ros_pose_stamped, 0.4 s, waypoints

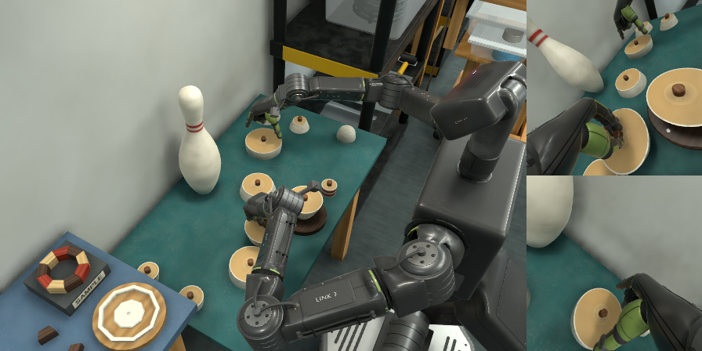R 633 -242 79, 0 0 -100, 100 0 0, 71, tips 15 -12 123, 15 105 124, 6 44 74, -10 40 66, -22 39 60. L 456 76 70, 0 0 -100, -90 44 0, 7, tips 16 -33 125, 24 -56 125, 5 -55 126, -10 -42 56, -22 -42 51. Base. Camera 78 777 1128, 32 -59 -74, -88 -47 -1
right_pose: {position: {x: 0.6326, y: -0.2419, z: 0.0793}, orientation: {x: -0.708, y: -0.706, z: 0.002, w: 0.001}}
right_gripper: {position: 0.0713}
right_thumb: {thumb_x: 0.0152, thumb_y: -0.0120, thumb_z: 0.1231}
right_index: {index_x: 0.0154, index_y: 0.1051, index_z: 0.1239}
right_middle: {middle_x: 0.0060, middle_y: 0.0436, middle_z: 0.0742}
right_ring: {ring_x: -0.0101, ring_y: 0.0399, ring_z: 0.0662}
right_little: {little_x: -0.0216, little_y: 0.0385, little_z: 0.0601}
left_pose: {position: {x: 0.4560, y: 0.0764, z: 0.0700}, orientation: {x: 0.531, y: -0.847, z: 0.000, w: 0.001}}
left_gripper: {position: 0.0070}
left_thumb: {thumb_x: 0.0155, thumb_y: -0.0334, thumb_z: 0.1247}
left_index: {index_x: 0.0235, index_y: -0.0560, index_z: 0.1254}
left_middle: {middle_x: 0.0054, middle_y: -0.0549, middle_z: 0.1259}
left_ring: {ring_x: -0.0105, ring_y: -0.0424, ring_z: 0.0560}
left_little: {little_x: -0.0219, little_y: -0.0421, little_z: 0.0506}
base: {forward: 0.0000, left: 0.0000, turn_left: 0.000}

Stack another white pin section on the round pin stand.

right_pose: {position: {x: 0.6325, y: -0.2420, z: 0.0794}, orientation: {x: -0.708, y: -0.706, z: 0.002, w: 0.001}}
right_gripper: {position: 0.0716}
right_thumb: {thumb_x: 0.0148, thumb_y: -0.0118, thumb_z: 0.1233}
right_index: {index_x: 0.0152, index_y: 0.1052, index_z: 0.1238}
right_middle: {middle_x: 0.0058, middle_y: 0.0435, middle_z: 0.0749}
right_ring: {ring_x: -0.0101, ring_y: 0.0399, ring_z: 0.0660}
right_little: {little_x: -0.0215, little_y: 0.0386, little_z: 0.0596}
left_pose: {position: {x: 0.4534, y: 0.0709, z: 0.1392}, orientation: {x: 0.531, y: -0.847, z: -0.001, w: 0.001}}
left_gripper: {position: 0.0000}
left_thumb: {thumb_x: 0.0165, thumb_y: -0.0480, thumb_z: 0.1200}
left_index: {index_x: 0.0224, index_y: -0.0496, index_z: 0.1235}
left_middle: {middle_x: 0.0053, middle_y: -0.0477, middle_z: 0.1226}
left_ring: {ring_x: -0.0107, ring_y: -0.0426, ring_z: 0.0559}
left_little: {little_x: -0.0212, little_y: -0.0412, little_z: 0.0510}
base: {forward: 0.0000, left: -0.0001, turn_left: 0.000}
